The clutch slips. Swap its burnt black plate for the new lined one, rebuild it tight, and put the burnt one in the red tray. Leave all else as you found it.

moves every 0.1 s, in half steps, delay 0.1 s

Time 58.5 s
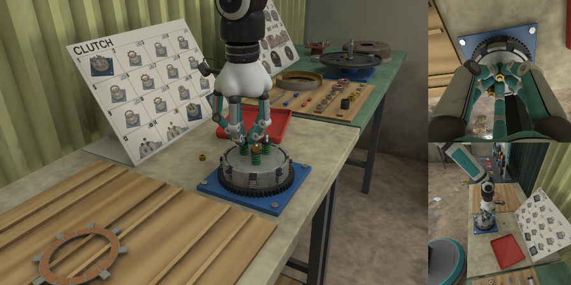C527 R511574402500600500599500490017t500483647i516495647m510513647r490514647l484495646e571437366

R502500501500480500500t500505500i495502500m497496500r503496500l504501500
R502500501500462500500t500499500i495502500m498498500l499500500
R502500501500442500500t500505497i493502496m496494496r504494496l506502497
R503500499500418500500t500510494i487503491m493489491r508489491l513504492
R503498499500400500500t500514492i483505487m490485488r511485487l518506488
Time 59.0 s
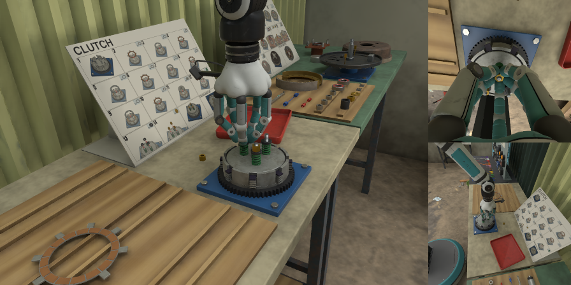C527 R510574403500600500597500525011t500486647i512497647m507510647r492511647l486495646e571437366

R503498499500392500500l517506489
R503496499500392500500i484504490r510486490
R504496499500392500500l516505490
R504496499500392500500
R504496499500392500500
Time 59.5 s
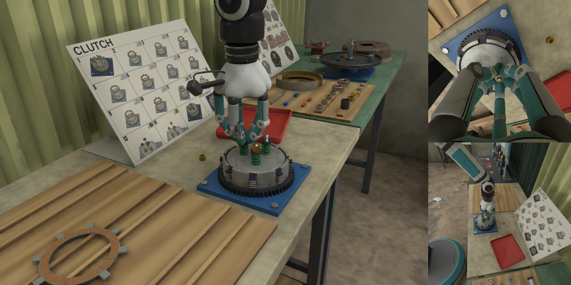C527 R510574403500600500533500594009t500487646i512497646m507509646r493510646l487496646e571437366

R504496499500390500500
R504496499500390500500
R504496501500392500500m490487490r509485489l517504490
R504496501500392500500
R504496501500392500500
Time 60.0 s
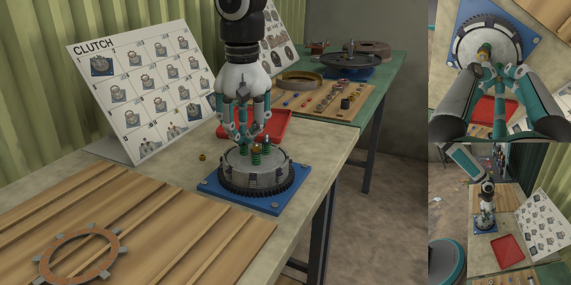C527 R510574402500600500438500579009t500487646i512497646m507510646r493510646l487496646e571437366

R504496501500392500500
R504496501500390500500
R504496501500390500500
R504496501500392500500
R504496501500392500500
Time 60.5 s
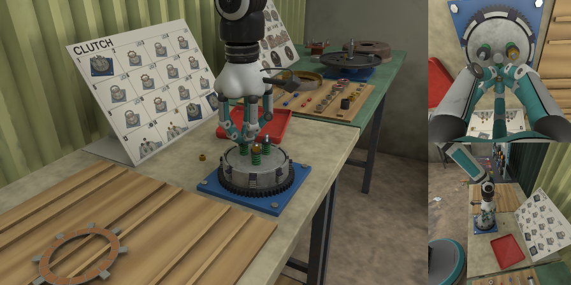C527 R510574402500600500400500490009t500487646i511497646m507510646r493510646l487496646e571437366

R504496501502392501500i484503490
R504496501502392501500
R504496501500390500500
R501496503500390500500
R501496503500392500500
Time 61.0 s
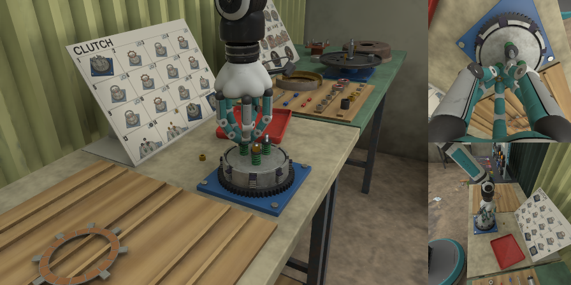C527 R511574402500600500455500411009t500487646i511497646m507510646r493510646l487496646e571437366

R502496501500392500500
R502496501500392500500
R502496501500392500500
R502496501499392502500
R502496501499418502500
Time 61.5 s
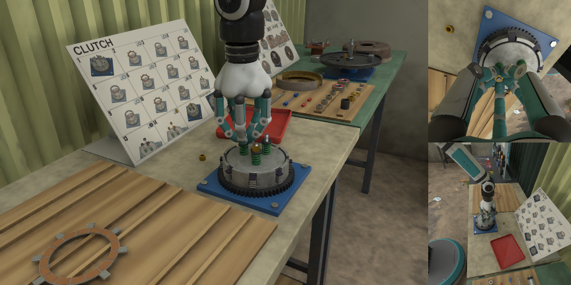C527 R511574402500600500550500414009t500487646i511497646m507510646r493510646l487496646e571437366

R502496501500462500500
R502496501500490500500
Ri484502490r509484488l518504489
hold
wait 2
R502496501500502500500t500509495i489502494m493491494r506489493l513503493
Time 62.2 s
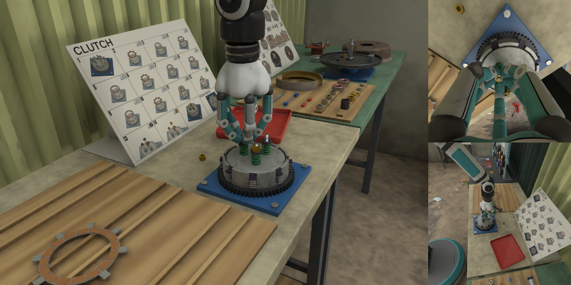C527 R511574402500600500572500430009t500487646i511496646m507509646r493510646l487496646e571437366

R502496501500506500500t500503498i497501498m498497498r502497498l504501498
R502496501500510500500t500499500i501500500m500501500r500501500l499500500
R502496501500514500500
R502498501500530500500t500499500m500500499r499500500
R503498499500550500500i501500499m500500499r499500499l500499499
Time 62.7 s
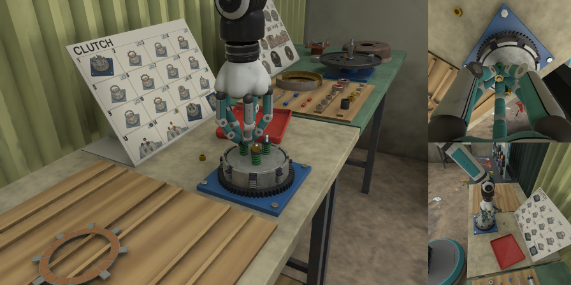C527 R511574403500600500567500426013t500485647i513496646m508511646r492512647l485496646e571437366

R503498499500576500500t500497499i503499499m501502499r498501499l498499499
R502498501500594500500t500497500m501502500r498501499l497498500
R502498501500602500500t500498500i502499500m501502500l498499500
R502498501500604500500l500500501
R503498499500606500500
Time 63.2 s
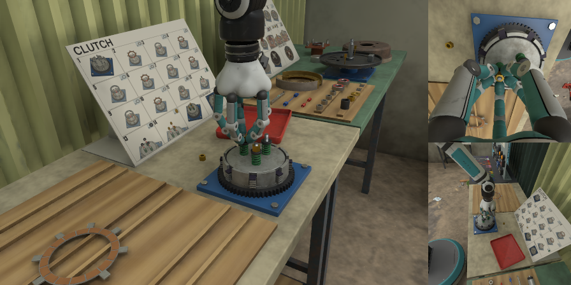C527 R510574402500600500502500400018t500482646i516495645m509513646r490513646l483494646e571437366

R502498501500606500500i501500501m501501501r500501501
R502500501500604500500t500499500i502500501
R504500501500604500500m501501501l499500500
R503498499500606500500
R502498501500606500500
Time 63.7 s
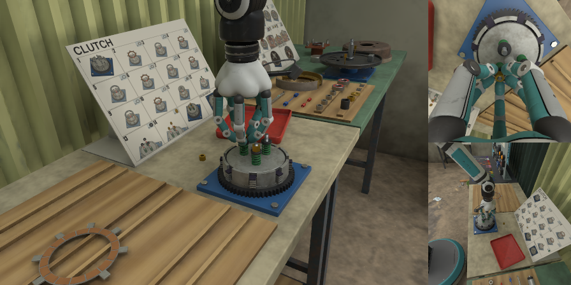C527 R511574402500600500419500441020t500482646i517495646m510514647r490515647l483494647e571437366

R502498501500604500500
R504498501500604500500r499500500
R502498501500604500500
R502498501500604500500
R503498499499606502500
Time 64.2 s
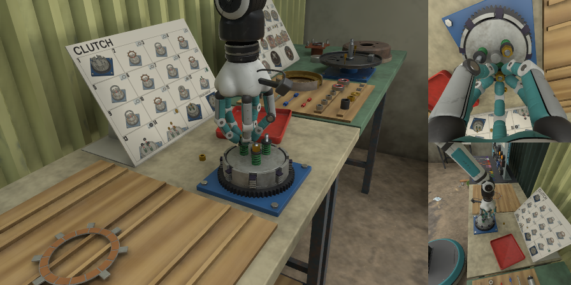C527 R511574403500600500406500534020t500481646i517495646m511514647r489515647l482494647e571437366

R503498499499606502500
R502498501500604500500
R502498501500604500500
R502498501500606500500
R504498501500606500500
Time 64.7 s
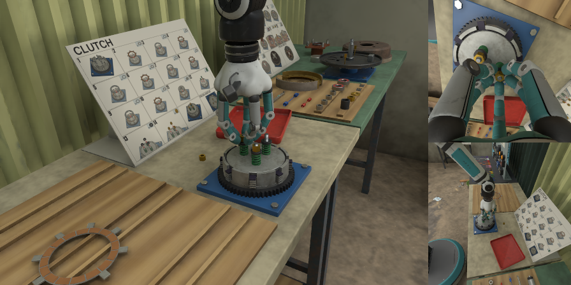C527 R510574402500600500474500597021t500481646i517495646m511514647r489515647l482494647e571437366

R504498501500604500500
R502498501500604500500
R502498501500604500500
R502498501500604500500
R502498501502606501500
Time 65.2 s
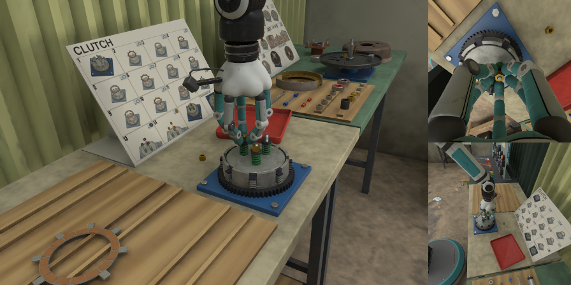C527 R511574402501600500565500576021t500481646i517495646m511514647r489515647l482494647e571437366

R503498499502606501500
R503498499499604502500
R502498501499584502500
R502498501500546500500
hold
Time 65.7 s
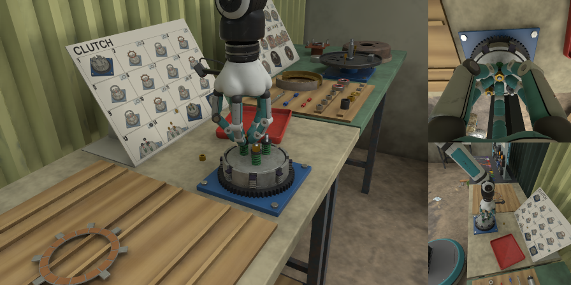C527 R510574402500600500600500495021t500481646i517495646m511514647r489515647l482494647e571437366

hold
hold
R504498501500498500500t500502500i497500500m498497500r502497500l503501500
R504498501500494500500t500504500i495501500m497496500r504496500l505501500
R502498501500488500500t500504500m497495500r504496500l505502500
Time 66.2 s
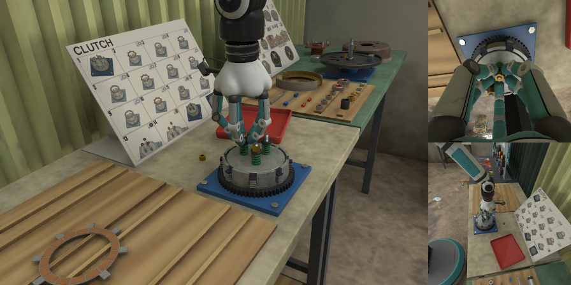C527 R511574402500600500599500490018t500482646i516495647m510513647r490514647l483495647e571437366

R502500501500480500500t500504501i495502500m496495500r504495500l505502500
R502500501500462500500t500504500i495502499m499499499r501499499l501500499
R502498501500442500500t500502499i496501498m497496497r503496497l504502498
R502500501500418500500t500506495i490503493m493490492r508490492l512505493
R503498499499402502500t500511493i484504490m489485489r512484489l518507489
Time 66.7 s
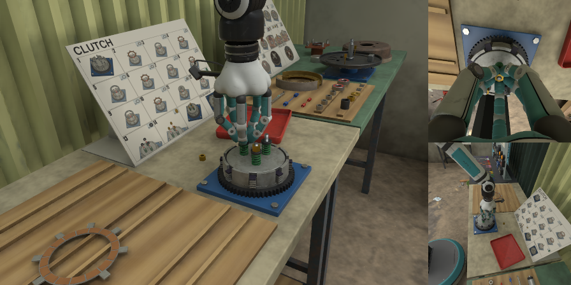C527 R511574403500600500597500525012t500486647i513496647m508511647r491511647l486495647e571437366

R503498499499394502500t500512493i483505489m489484489r512484488l519508488
R503496499500392500500
R503496499500390500500m489485489l517508488
R503498499500390500500m488485488
R504496499500392500500r510483488l517509488
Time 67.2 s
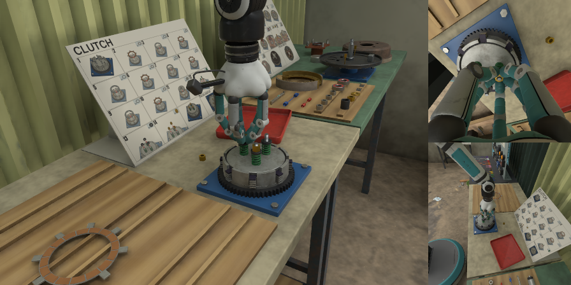C527 R510574403500600500533500595009t500487646i512496646m508509647r493511647l488495646e571437366

R504496499500392500500
R504496499500392500500
R504496499500392500500
R504496499500392500500
R504496501498390499500
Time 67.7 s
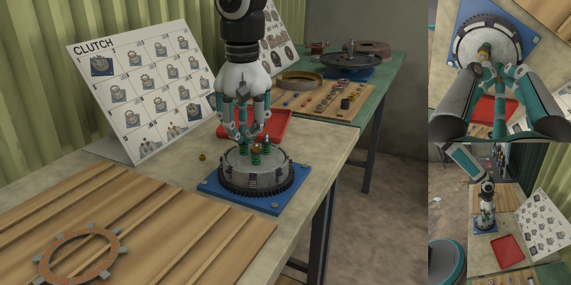C527 R510574402499600500438499579009t500487646i512496646m507510647r493511647l488495646e571437366

R504496501501390498500
R504496501500392500500i483504489l516510488
R504496501500392500500
R504496501500392500500
R504496501500390500500
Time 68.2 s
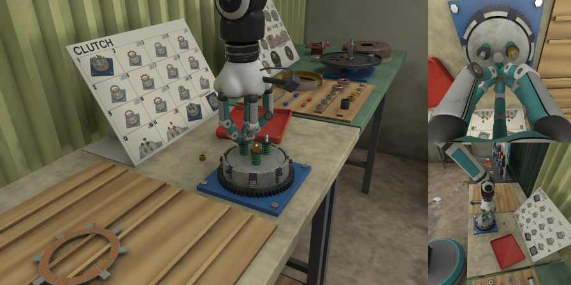C527 R510574402500600500400500490009t500487646i512496646m507510647r493511647l487495646e571437366

R504496501500390500500
R504496501500392500500
R504496501500392500500i484505490r509482488l516510489
R504496501502392501500
R502496501502392501500
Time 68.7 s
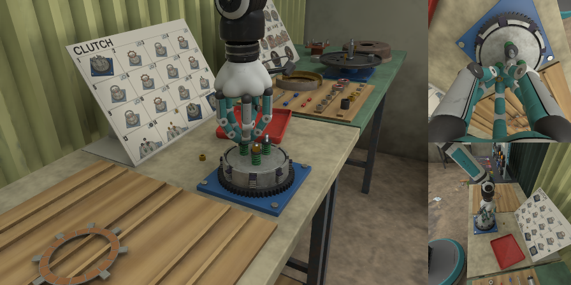C527 R511574402500600500454500411009t500487646i511496646m507510647r493511647l487495646e571437366

R502496501500390500500
R502496501500390500500
R502496501500392500500
R502496501500392500500
R502496501500420500500
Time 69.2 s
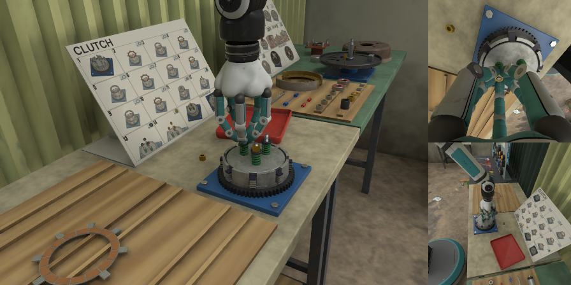C527 R511574402500600500550500414009t500487646i511496646m507509646r492510647l487495647e571437366

R502496501500462500500
Ri484504490m489486489l517511488
hold
hold
hold
hold
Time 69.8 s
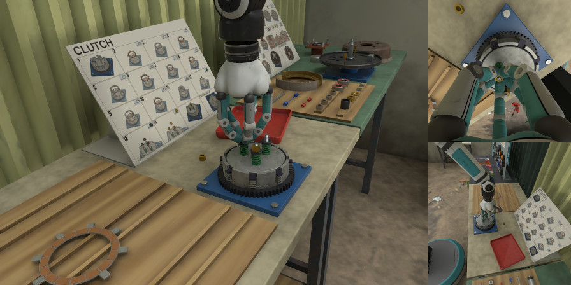C527 R511574402501600500571499430009t500487646i511496646m507510647r492510647l487496647e571437366

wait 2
R502494501501502503500t500508495i489503493m492490492r507487491l512507492
R502494501501504503500t500502499i497501498m497497498r502496498l504502498
R502496501500508500500t500499500i501500500m500501500r500501500l499500500
R502496501500514500500
R502496501500532500500t500499500m500500499r500500499
R503498499500552500500i501500499m500500499r499500499l499500499
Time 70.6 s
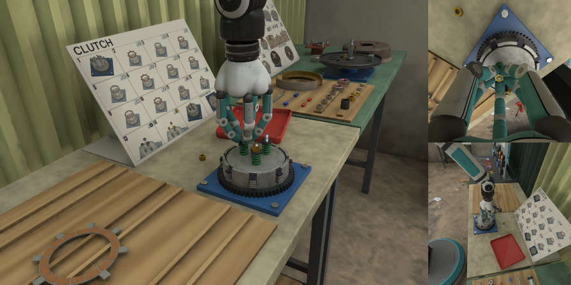C527 R511573403500600500567500426013t500486646i513496646m508511647r492513648l485495647e571437366

R503498499500574500500t500497499i503499499m501502499r498501499l497499499
R503498499500594500500t500497500l497499500
R502498501500602500500t500498500i502499500
R502500501500604500500m502502500r499502500
R502500501500606500500i501500501
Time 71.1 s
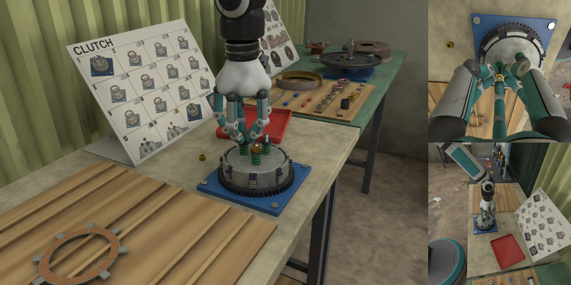C527 R510573402500600500502500400018t500483646i516495646m509513646r490514647l483495646e571437365

R502498501500606500500i501500501
R502498501500604500500t500499500
R502498501499604502500i501500500
R503498499499604502500
R504498499500606500500t500500501
